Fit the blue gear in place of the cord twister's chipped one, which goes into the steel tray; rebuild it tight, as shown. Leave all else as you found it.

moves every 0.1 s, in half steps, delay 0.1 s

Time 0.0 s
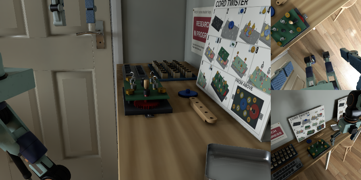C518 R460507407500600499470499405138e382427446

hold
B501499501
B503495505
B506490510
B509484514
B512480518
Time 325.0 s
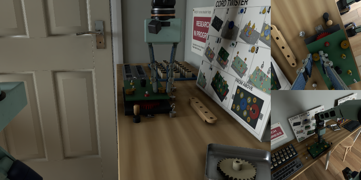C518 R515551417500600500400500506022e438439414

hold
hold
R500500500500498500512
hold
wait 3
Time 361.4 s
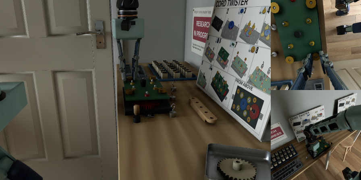C518 R491551452500600500402500482022e424434420

R500500500500534500500
R500500500500536500500
R500500500500536500500
R500500500500534500500
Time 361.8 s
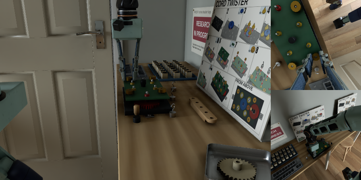C518 R491551452500600501400500509022e424434421

R500500500500534502500
R500500500500534502500
R500500500500534500500
R500500500500534500500
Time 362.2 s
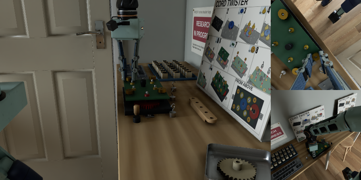C518 R491551452500600501406500535022e423434422

R500500500500534502500
R500500500500534502500
R500500500500536500500
R500500500500536500500
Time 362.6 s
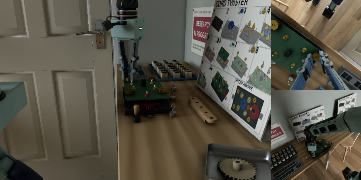C518 R491551452500600501418500558022e422434423

R500500500500536500500
R500500500500526500500
R500500500500498500500
hold
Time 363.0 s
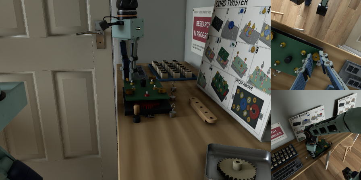C518 R491551452500600501432500573022e422434424

hold
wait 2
R500500500500498500511
hold
hold
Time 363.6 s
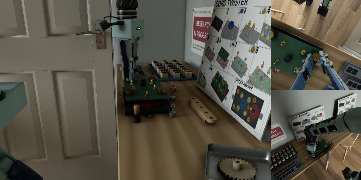C518 R491551452500600501429500571023e422434424

R500500500500500500500
hold
R500488500500496500500
R500470502500488500496
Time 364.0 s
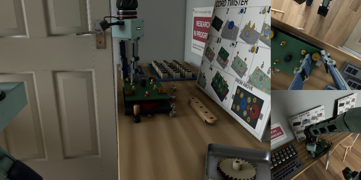C518 R491550452500600501429500570033e421434423

R503466512500476500500
R506476523500462500500
R512488543500446500500
R516496561500434500500
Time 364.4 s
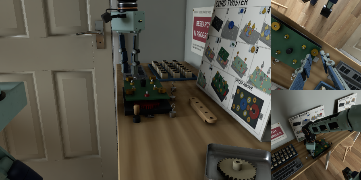C518 R492545455500600501418500557029e421433422

R516502563500436500500
R513506551500444500500
R510514535502452500500
R504524518502458500500
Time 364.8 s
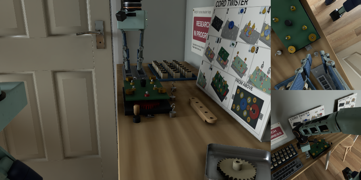C518 R495545467500600500401500513029e426437427

R503520506502474500500
hold
hold
R500516500500500498500
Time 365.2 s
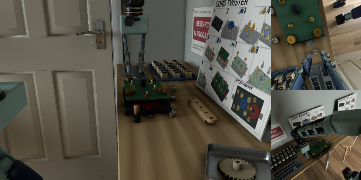C518 R496548469499600501400499492029e429439428

R500536500
R500546502
R500548502
R500538500
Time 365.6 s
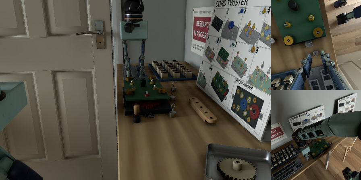C518 R496555470500600501400500492029e431440430

R500526500
R500514500
R500506500
hold
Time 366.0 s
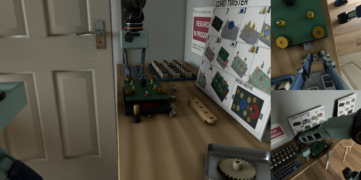C518 R496561470500600501400500492029e433442432

hold
R500500500500500500470
hold
hold
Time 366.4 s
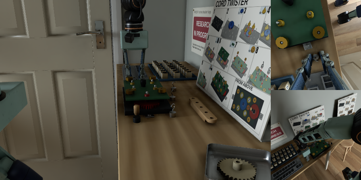C518 R496561470500600501400500492021e433442432

hold
hold
hold
R500496500
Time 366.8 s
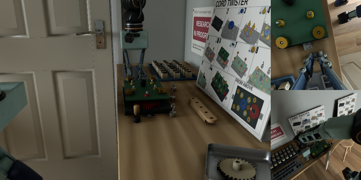C518 R496561470500600501400500492017e433442432

R500476500
R500450500
R500432498
R499430492
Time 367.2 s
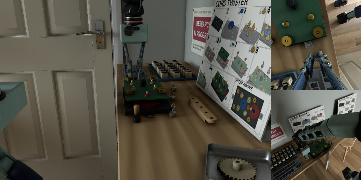C518 R496554470500600501400500492017e431440430

R497442474
R497460454
R495480430
R493494414
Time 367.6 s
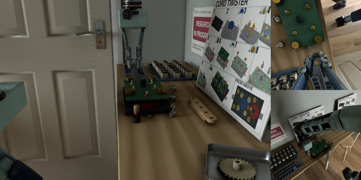C518 R495543462500600501400501492017e426436424

R493500414
R495504426
R497516450
R499524474
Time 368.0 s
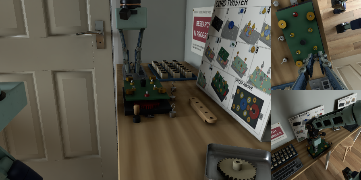C518 R494544444500600501400500492017e422432416

R499518490
hold
hold
hold
